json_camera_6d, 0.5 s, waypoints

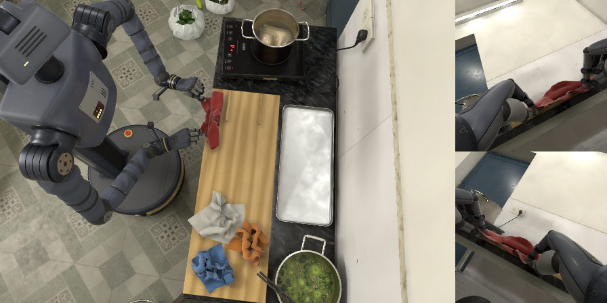R -115 -81 1332, 79 -16 60, 54 -29 -79, 0, tips 7 46 123, 18 47 124, 7 45 62, -10 43 56, -22 42 51. L -101 -223 1368, 78 56 27, -43 17 89, 0, tips 15 -40 126, 17 -51 125, 6 -45 63, -10 -43 56, -22 -42 51. Base. Camera 2007, 1 -31 -95
{"right": {"position": [-0.115, -0.081, 1.332], "rotation": [-0.304, -0.942, 0.144, 0.538, -0.294, -0.790], "gripper": 0.000, "thumb": [0.007, 0.046, 0.123], "index": [0.018, 0.047, 0.124], "middle": [0.007, 0.045, 0.062], "ring": [-0.010, 0.043, 0.056], "little": [-0.022, 0.042, 0.051]}, "left": {"position": [-0.101, -0.223, 1.368], "rotation": [-0.450, 0.812, -0.372, -0.427, 0.170, 0.888], "gripper": 0.000, "thumb": [0.015, -0.040, 0.126], "index": [0.017, -0.051, 0.125], "middle": [0.006, -0.045, 0.063], "ring": [-0.010, -0.043, 0.056], "little": [-0.022, -0.042, 0.051]}, "base": [0.000, 0.000, 0.000]}

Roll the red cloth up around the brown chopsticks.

{"right": {"position": [-0.115, -0.081, 1.330], "rotation": [-0.292, -0.947, 0.137, 0.560, -0.285, -0.777], "gripper": 0.000, "thumb": [0.017, 0.055, 0.120], "index": [0.019, 0.036, 0.119], "middle": [0.007, 0.045, 0.063], "ring": [-0.010, 0.043, 0.056], "little": [-0.021, 0.041, 0.052]}, "left": {"position": [-0.101, -0.225, 1.367], "rotation": [-0.462, 0.803, -0.377, -0.455, 0.150, 0.878], "gripper": 0.000, "thumb": [0.016, -0.056, 0.120], "index": [0.019, -0.036, 0.120], "middle": [0.006, -0.045, 0.062], "ring": [-0.010, -0.043, 0.056], "little": [-0.022, -0.042, 0.050]}, "base": [0.000, 0.000, 0.000]}
